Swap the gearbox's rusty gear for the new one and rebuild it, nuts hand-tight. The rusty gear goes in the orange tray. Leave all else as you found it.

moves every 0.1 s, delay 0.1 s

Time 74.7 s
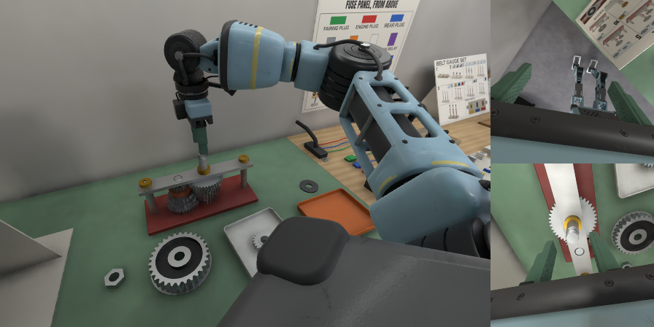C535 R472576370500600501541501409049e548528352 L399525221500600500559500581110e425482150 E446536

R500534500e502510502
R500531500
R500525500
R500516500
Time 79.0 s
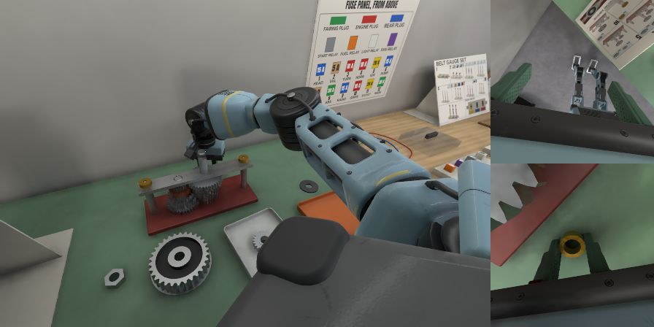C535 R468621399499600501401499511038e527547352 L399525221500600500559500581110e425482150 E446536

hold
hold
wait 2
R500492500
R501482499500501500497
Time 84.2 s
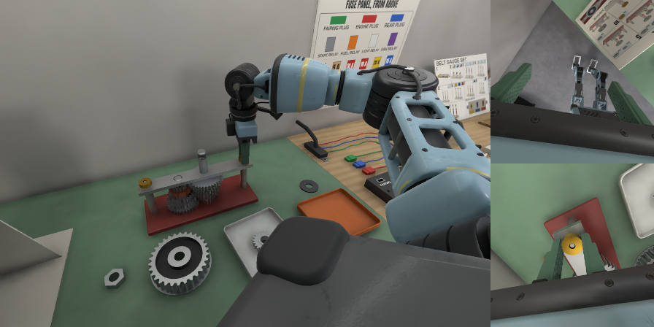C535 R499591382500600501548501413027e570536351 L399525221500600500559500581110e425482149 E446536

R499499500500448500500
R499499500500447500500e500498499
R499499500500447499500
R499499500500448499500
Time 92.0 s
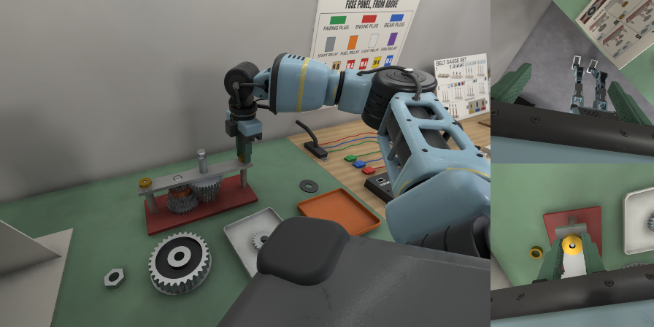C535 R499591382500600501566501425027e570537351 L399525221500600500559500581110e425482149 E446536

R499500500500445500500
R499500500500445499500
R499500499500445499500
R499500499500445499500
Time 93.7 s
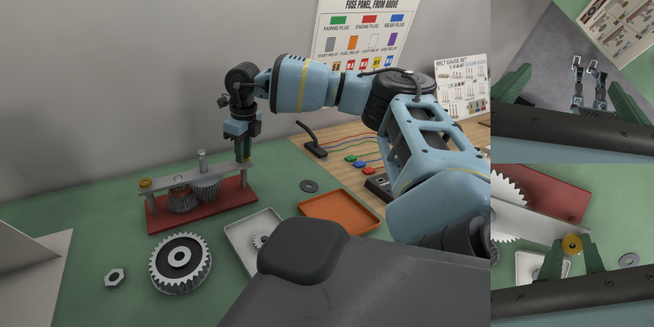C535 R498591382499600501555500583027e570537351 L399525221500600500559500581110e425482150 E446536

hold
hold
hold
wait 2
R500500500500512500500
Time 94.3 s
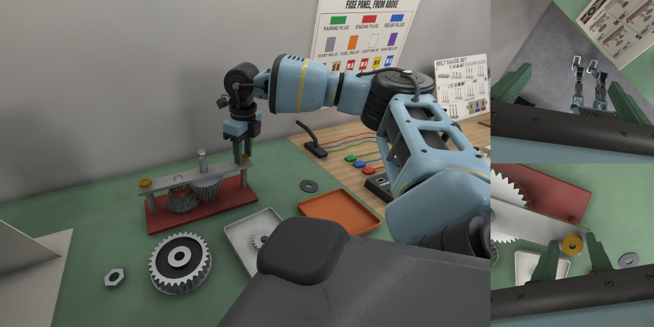C535 R499591383500600501555499584039e570537351 L399525221500600500559500581110e425482150 E446536

R500500500500534500500e501497498
R500500500501550501500
R500499500501554501500
R500500500500555501500
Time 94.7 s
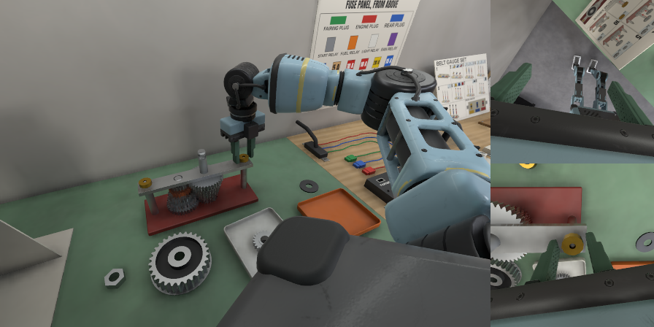C535 R499591382500600502594500533039e570537351 L399525221500600500559500581110e425482150 E446536

R500501500500555501500e499497499
R500501500500554500500
R500499500500554501500
R500500500500555501500
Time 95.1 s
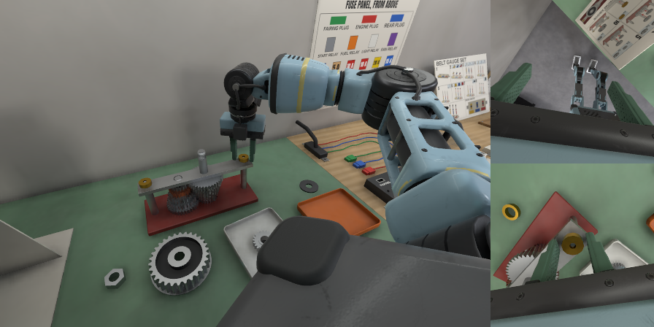C535 R498591383500600501593500462039e570537351 L399525221500600500559500581110e425482150 E446536

R500500500500555501500
R500500500500555501500e499497499
R500500500500555500500
R500499500500554501500
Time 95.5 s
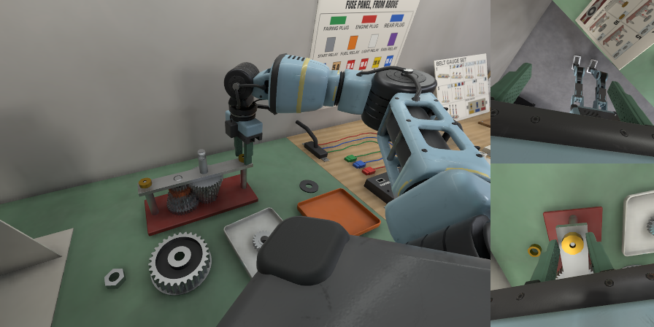C535 R499591383500600501534501406039e570536351 L399525221500600500559500581110e425482149 E446536

R500500500500554501500
R500501500500555501500e499499500
R500500500500555500500
R500500500500554500500
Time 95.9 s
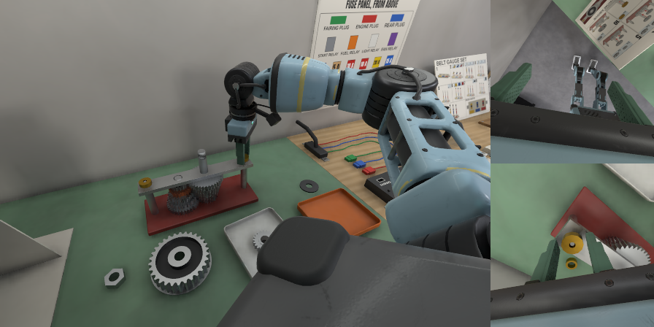C535 R499591383500600501453501412039e570536351 L399525221500600500559500581110e425482149 E446536

R500500500500555501500e499498500
R500500500500555501500
R500500499500554500500
R500501500500555500500
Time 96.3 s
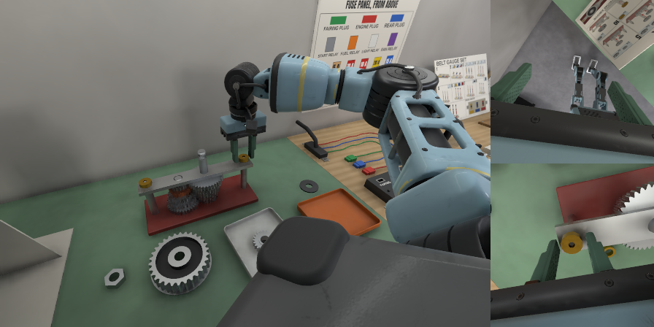C535 R498591383500600501403500475039e570536351 L399525221500600500559500581110e425482150 E446536

R500500500500555501500e500497499
R501500500500555501500
R500499500500554500500
R500500500500554500500
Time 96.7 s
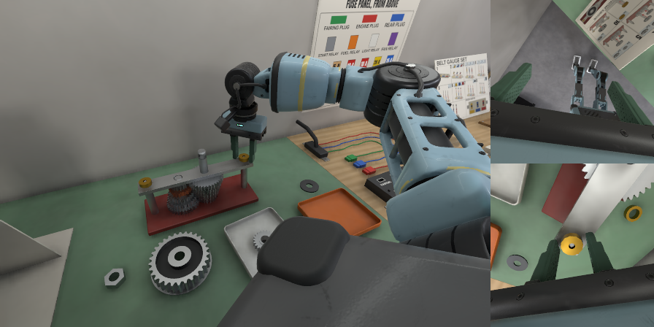C535 R499591382499600501416499555039e570535351 L399524221500600500559500581110e425482149 E446536

R500500500500555500500e499498500
R500500500500542500500
R499500500500520500500
R500501500
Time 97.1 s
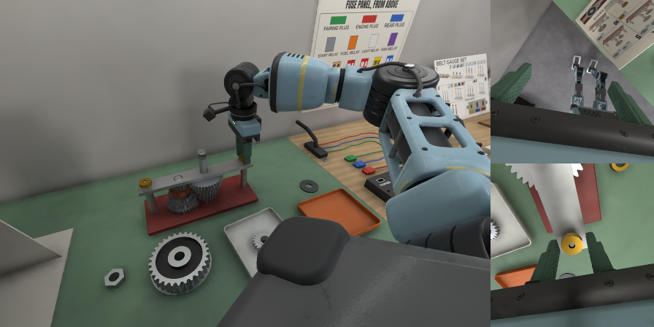C535 R499591382500600501470499595039e570535351 L399525221500600500559500581110e425482150 E446536

hold
R500499500500500500461
hold
R500500500
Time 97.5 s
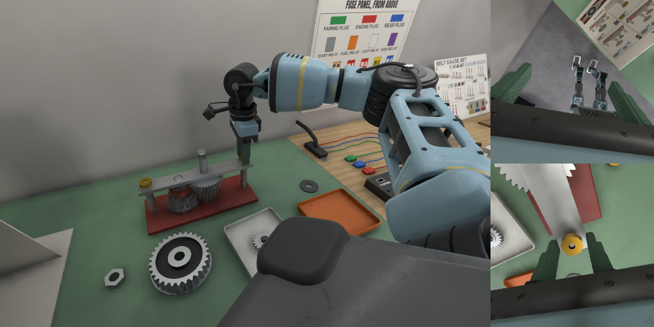C535 R499591382500600501472499596028e570535351 L399525221500600500559500581110e425482150 E446536

hold
R500500500500487500500
R500500500500465500500
R500500500500451500500
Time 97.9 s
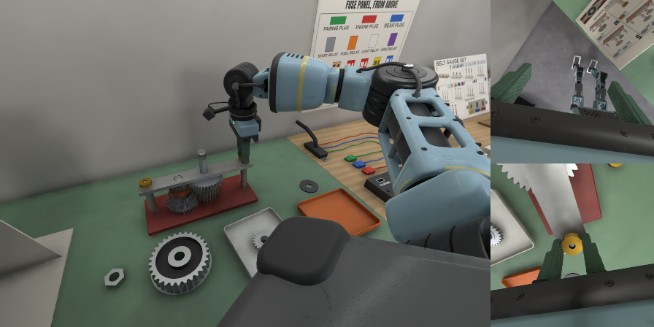C535 R499591382500600501449499586027e570535351 L399525221500600500559500581110e425482150 E446536

R500500501500446500500e499499500
R500500501500445500500
R500500501500446499500
R500500501500445499500
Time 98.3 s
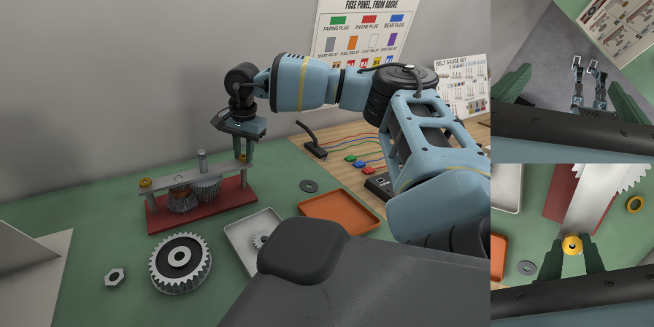C535 R499591382500600501405499531027e570536351 L399525221500600500559500581110e425482150 E446536

R500500501500445499500e498498500
R499500501500445499500
R499500501500445499500
R499500501500445499500
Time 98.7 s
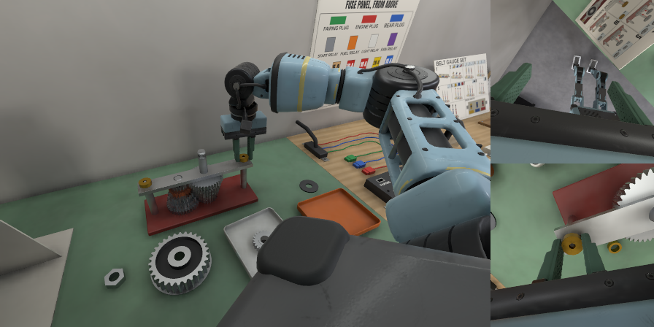C535 R499591382500600501413500450027e570536351 L399525221500600500559500581110e425482150 E446536

R499500501501445499500e498498500
R499500501501445500500
R499500501501445500500
R499500501501446499500
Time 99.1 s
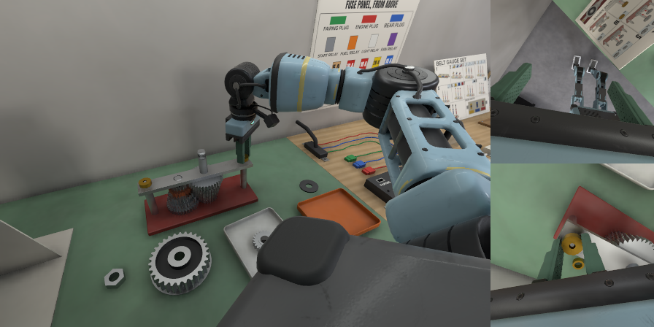C535 R499591382500600500489500401027e570536351 L399525221500600500559500581110e425482150 E446536

R499500500501446499500
R499500500501445500500e498498500
R499500500500445500500
R499500500500445499500
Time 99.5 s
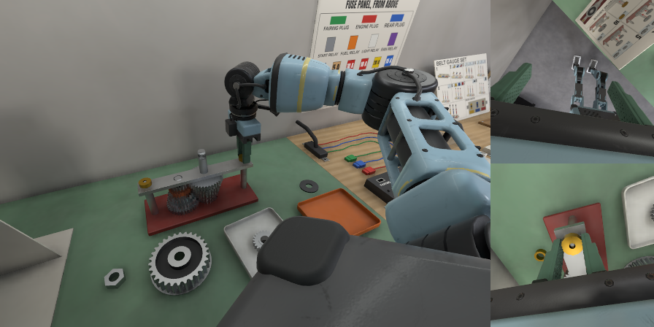C535 R499591382500600501557501418027e570536351 L399525221500600500559500581110e425482149 E446536

R499500500500445499500
R499500500500445500500
R499500500500445500500e499500500
R499500500500445499500
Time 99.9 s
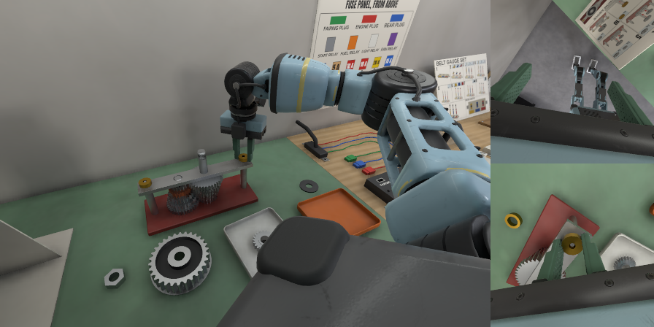C535 R499591383500600501600501498027e570537351 L399525221500600500559500581110e425482150 E446536

R499500500500445499500
R500500500500445499500e500499499
R500500500500446499500
R500500500501458499500
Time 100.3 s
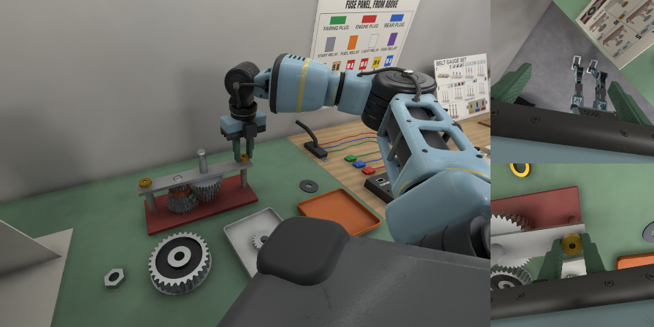C535 R499591383499600501576500565027e570537351 L399525221500600500559500581110e425482150 E446536

R500500500501479499500
hold
hold
R500500500500500499512
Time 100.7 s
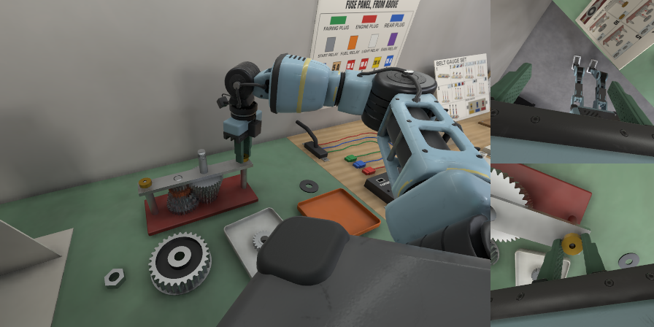C535 R499591382499600501555500584027e570537351 L399525221500600500559500581110e425482150 E446536

hold
hold
hold
hold
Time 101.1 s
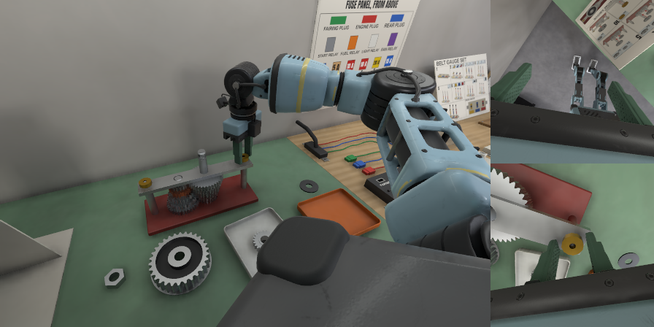C535 R499591382500600501554500584039e570537351 L399525221500600500559500581110e425482150 E446536

hold
R500500500501504500500
R500500500501523500500
R500500500500544501500e500498499
R500501500500553501500
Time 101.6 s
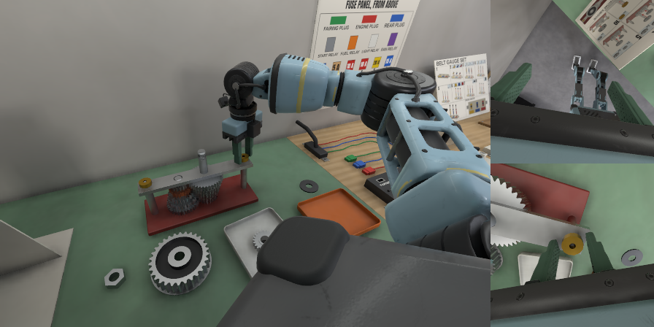C535 R499591382500600501580499560039e570537351 L399525221500600500559500581110e425482150 E446536

R500500500500555501500
R500500500500555501500
R500500500500554500500e499497499
R500500500500555500500
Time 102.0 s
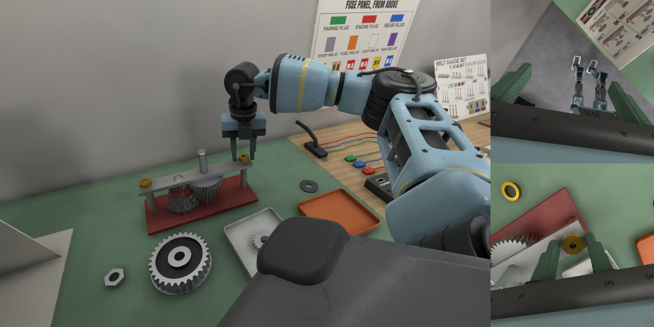C535 R499591383500600501600500492039e570537351 L399525221500600500559500581110e425482150 E446536

R500500500500555501500
R500501500500554501500
R500500500500554501500e499497499
R500500500500555501500
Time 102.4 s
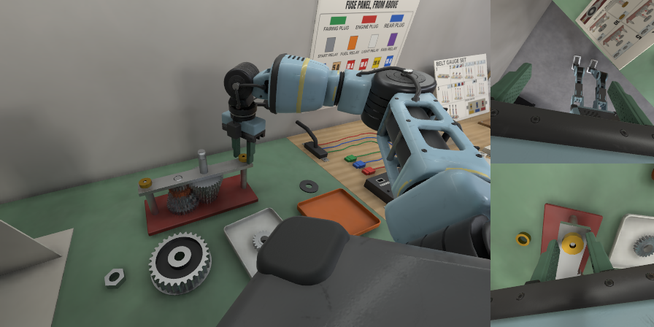C535 R499591382500600501553501415039e570536351 L399525221500600500559500581110e425482149 E446536

R500499500500555501500
R500500500500554500500
R500500500500555500500e498498500
R500500500500555501500
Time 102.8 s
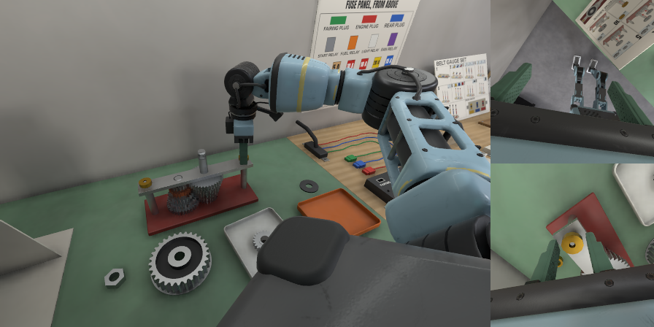C535 R498591383500600501483501401039e570536351 L399525221500600500559500581110e425482150 E446536

R500500500500554501500
R500501500500555500500e500497499
R500500500500555500500
R500499500500555500500
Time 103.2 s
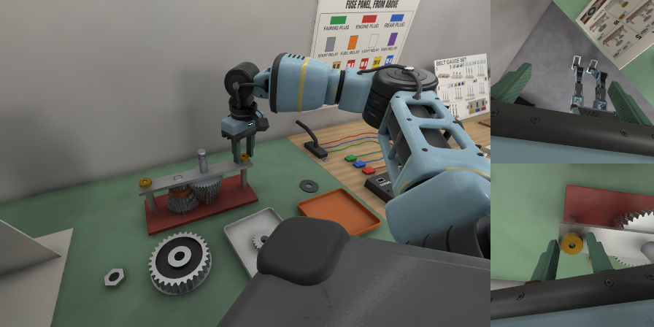C535 R498591383500600501410500456039e570535351 L399525221500600500559500581110e425482149 E446536

R501501500500554500500
R500500500500555501500
R500500500500555501500e501498499
R500500500500555500500
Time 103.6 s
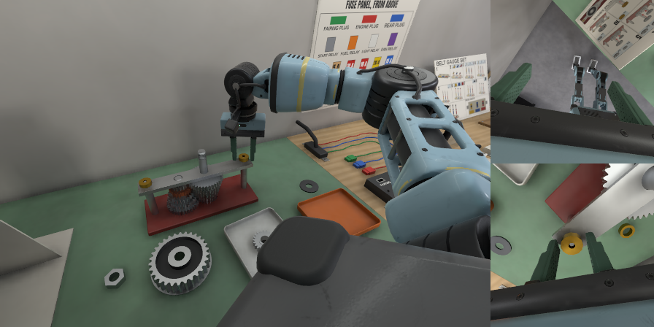C535 R499591383499600501407499536039e570535351 L399525221500600500559500581110e425482150 E446536

R499499500500555500500
R500500500500555500500e499499500
R500501500500550500500
R500500500500531500500
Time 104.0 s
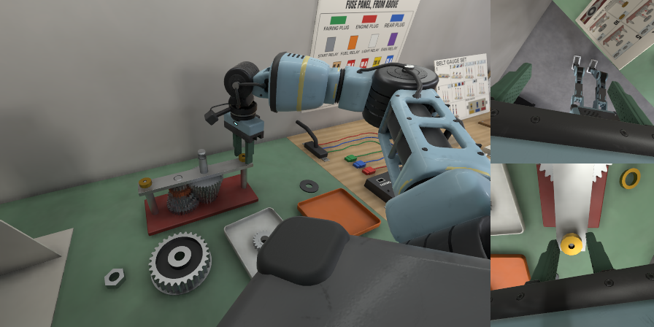C535 R499591382500600501462499592039e570535351 L399525221500600500559500581110e425482149 E446536

R500500500500511500500
hold
R500500500500500500461
hold
